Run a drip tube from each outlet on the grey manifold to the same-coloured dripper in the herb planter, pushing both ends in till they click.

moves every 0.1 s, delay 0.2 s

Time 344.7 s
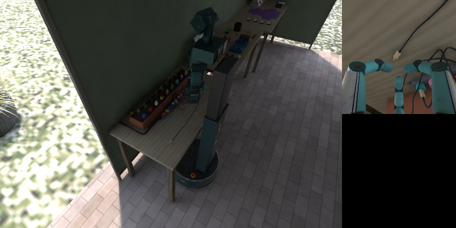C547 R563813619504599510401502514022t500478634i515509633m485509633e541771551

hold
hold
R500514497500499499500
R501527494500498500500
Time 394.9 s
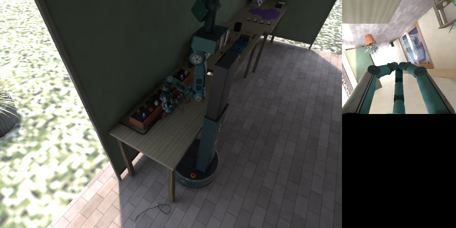C547 R490757504516535408565426483001t500490653i507504654m493504654e550753540

Rt500504498i492495496m508496496
hold
R496498498t500503498i494496496m506497496
R486493493501500502500t500496499i501501498m499501498
R474488488503499507500t500488500i511506499m489506499
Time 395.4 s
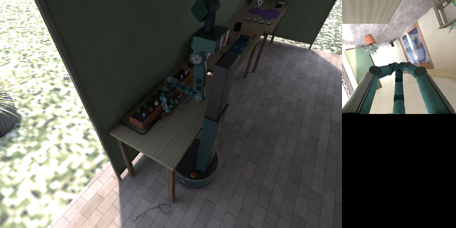C547 R490757504516535408565426483000t500491653i506504654m494504654e550753540

R463483483507497515500t500484500i515509499m485509499
R458480481510496521500
R460479480511496524500
R464480481511496524500
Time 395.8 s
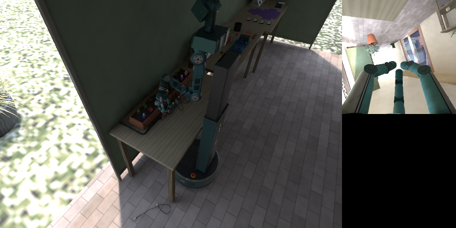C547 R481753500514541410572434481017t500481652i514508653m486508652e541753542

R466481482511496525500
R467483483511496525500
R467484484511496525500
R467484484510496524500
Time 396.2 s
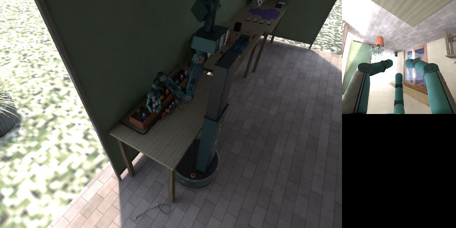C547 R464745492502559419591466478034t500475652i522513653m478512652e526752540

R467484484510496524500
R467483483511496524500
R466483482511496525500
R465482482510496524500
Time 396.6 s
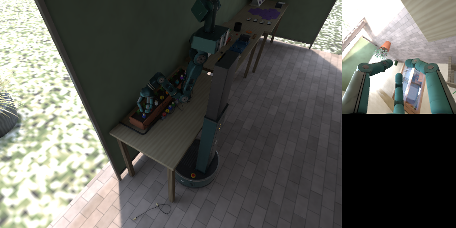C547 R450739486484569429598503481034t500475652i522513653m478513652e517750535

R465483483510497522500
R467484484508498518500
R473488487505498512500
R481491491502499506500
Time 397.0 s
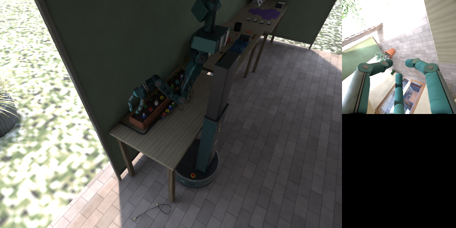C547 R434731479464571439592538491034t500475652i522513653m478513652e511747529

R491495496
R498499499
hold
hold
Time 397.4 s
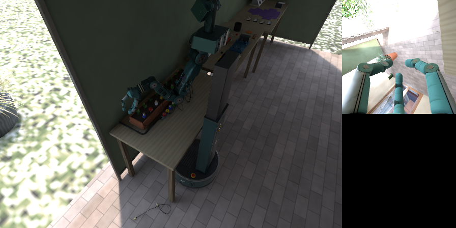C547 R425727475458570442587549495034t500475652i522513653m478513652e506744526

R500501500
R500504500e501505500
R500510500e500510500
R500516500e500517500
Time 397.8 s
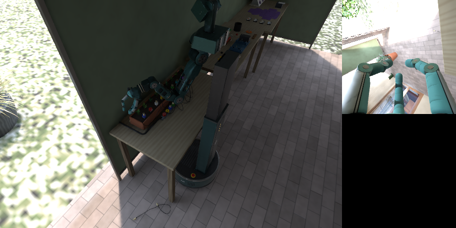C547 R426728475457569442587549494034t500475652i522513653m478513652e506744526

R500520500e501521500
R500525500e503523501
R500526500e504523502
R500524500e503522501
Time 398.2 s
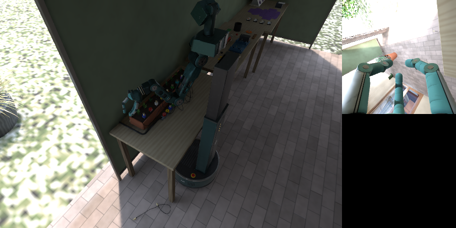C547 R426734475457569442587549494034t500475652i522513653m478513652e507751526

R500520500e500521500
R500520500e499521500
R500521500e500522500
R500522500e501522500
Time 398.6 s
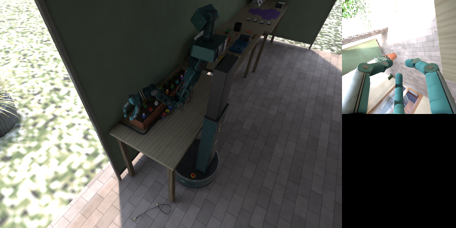C547 R426744475457569442587549494034t500475652i522513653m478513652e508760527

R500520500e500521500
R500520500e500521500
R500521500e501521500
R500521501e500521500
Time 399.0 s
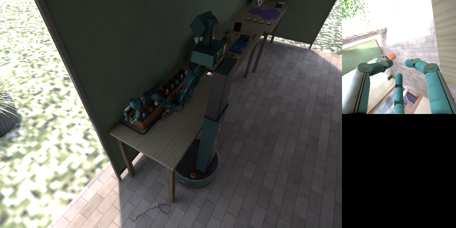C547 R426753475457569442587549494034t500475652i522513653m478513652e507769527

R500521501e500521500
R500520500e500521500
R500520500e500521500
R500520500e500521500
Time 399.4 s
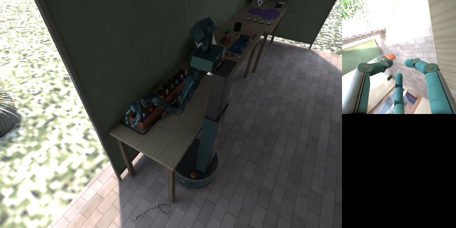C547 R426762475457569442587549494034t500475652i522513653m478513652e508778527

R500520500e500521500
R500519500e499521500
R500516500e497520498
R500511500e497515498
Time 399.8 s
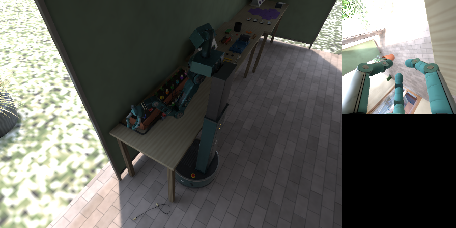C547 R426770475457569442587549494034t500475652i522513653m478513652e507786527

Re498507499
hold
hold
R500501500
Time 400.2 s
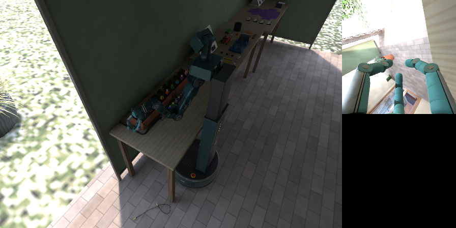C547 R426775475458569442587549494034t500475652i522513653m478513652e506792526

hold
R500502501t500502500i499499500m501499500
R504506510501503499500t500504499i494497498m505497498
R507509521503506497500t500501500i499499500m501499500
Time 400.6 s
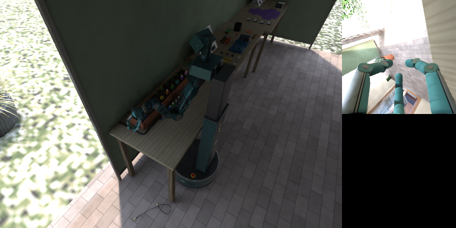C547 R426775475458569442587549494034t500475652i522513653m478513652e506792526

R503498533510510497500t500505499i494496498m506497498
R495481540517514499500t500499501i502501501m499501501
R487466539519515500500
R483458534519515500500
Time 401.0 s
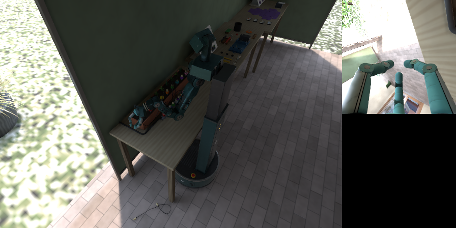C547 R427775485454575453588547489025t500479652i518510651m482510651e507793527

R481453531518514497500t500499500
R481453530516514493500
R477460533514515488500
R472471537512515484500
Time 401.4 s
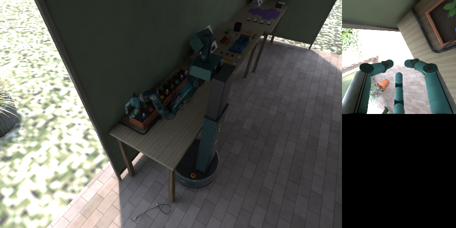C547 R420759500450585484586548483030t500477653i520512653m480511652e491781519

R470494540508514482500
R470516541505512481500
R474534538502510483500
R479543534499508485500
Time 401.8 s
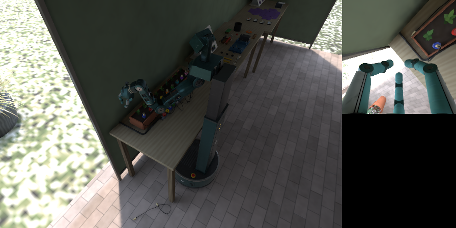C547 R409751517471595506591530471030t500477652i520512653m480511652e473761517

R486550530497508487500
R491553527496508489500
R495554525495507491500
R498555523494507491500
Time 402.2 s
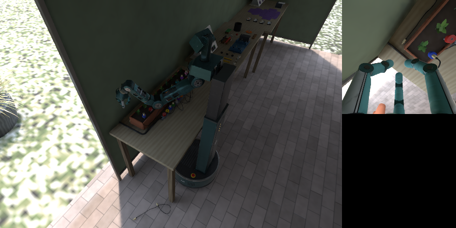C547 R402769531494600506591508459030t500477652i520512653m480511652e468759528

R502553520494506492500
R504549516494506493500
R505539511495505495500
R504529507497503497500
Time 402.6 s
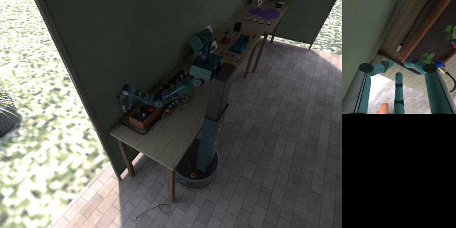C547 R402792540507600498587493451030t500477652i520512653m480511652e471764536

R502516504
R501506501499501500500
R500500500
hold
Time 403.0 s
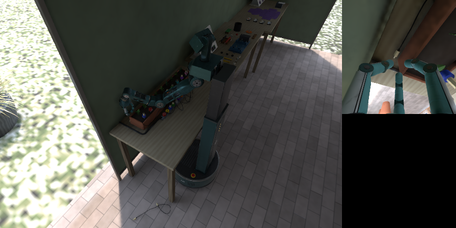C547 R404803542511599493584487448030t500477652i520512653m480511652e473768539

hold
hold
R500507501499500497500
R500515502497500494500
R500519503495500492500
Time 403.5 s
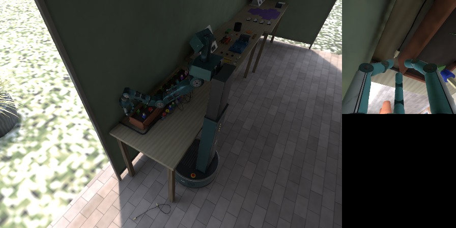C547 R404803542511599493584487447030t500477652i520512653m480511652e473768540

R500520502495500493500
R500523502497500496500
R501527500
R502528499
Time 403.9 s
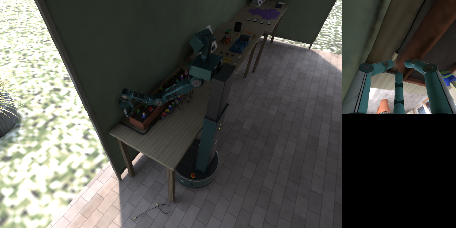C547 R404809543520597487582476448030t500477652i520512652m480511652e471765542

R502523498
R502518499
R502514499i502501501
R502510499m499501501
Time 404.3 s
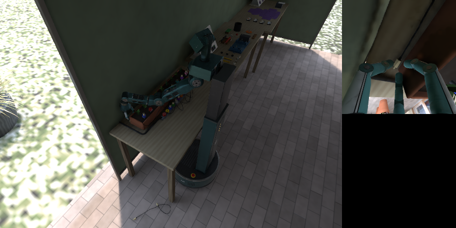C547 R404819544522597486582474449029t500477652i519511652m480511652e471766542

R501507499i503502501
R500505499502500503500
R500503500503500505500
R499503501505500507500
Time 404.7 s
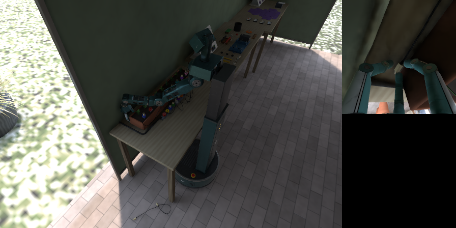C547 R404824544522597486582474449030t500477652i519511652m480512653e472766542

R497504502506500509500
R496505502506500510500
R497506503506501509500i499500500m501500500
R497504503506501508500t500504498i493496497m507496497
